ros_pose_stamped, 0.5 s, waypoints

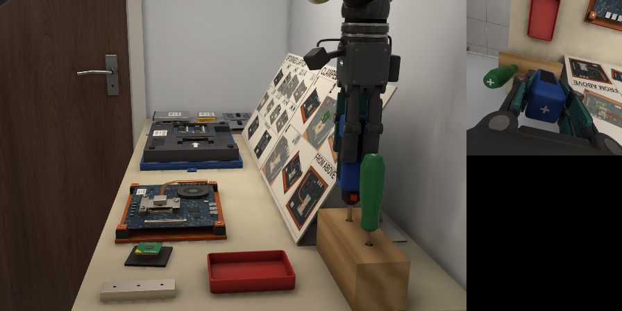R 889 28 190, -1 1 -100, -23 97 1, 42. Base. Camera 874 -703 365, -22 94 -26, 97 22 0
pose: {position: {x: 0.8890, y: 0.0280, z: 0.1898}, orientation: {x: 0.115, y: -0.993, z: -0.006, w: 0.007}}
gripper: {position: 0.0417}
base: {forward: 0.0000, left: 0.0000, turn_left: 0.000}

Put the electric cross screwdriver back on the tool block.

pose: {position: {x: 0.8882, y: 0.0272, z: 0.1856}, orientation: {x: 0.118, y: -0.993, z: -0.004, w: 0.008}}
gripper: {position: 0.0638}
base: {forward: 0.0004, left: 0.0000, turn_left: 0.000}
